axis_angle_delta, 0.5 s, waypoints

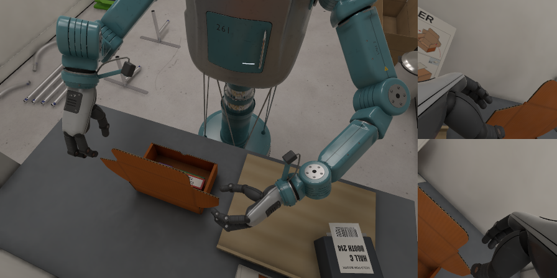R 609 -192 1038, 3 0 -100, 100 2 3, 40, tips 15 19 124, 21 74 125, 4 75 125. L 614 109 937, -1 -95 -31, -100 1 0, 45, tips 15 -17 125, 21 -77 126, 4 -77 125. Base. Camera 784 156 1499, -49 -20 -85, -34 94 -3

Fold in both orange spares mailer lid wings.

right position: 0.4 12.1 -1.1; rotation: -0.01 -0.28 -0.96 1.3; gripper: 4.0; thumb: 0.0 0.0 0.0
left position: 0.1 -1.2 -0.1; gripper: 4.5; thumb: 0.0 0.0 0.0; index: 0.0 0.0 0.0; middle: 0.0 0.0 0.0
